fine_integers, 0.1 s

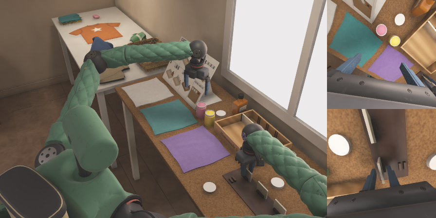R 625 -311 45, 0 0 -100, -91 41 0, 30. L 797 82 230, 0 0 -100, 0 -100 0, 110. Base. Camera -282 -662 1057, 60 54 -59, 65 -76 -4
62466,-31106,4459,17033,-26366,5,2999,79702,8172,23048,-31390,3,32,11000,0,0,0

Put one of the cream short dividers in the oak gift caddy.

62483,-31119,4437,17034,-26371,4,0,79686,8173,23049,-31397,8,19,11000,0,0,0
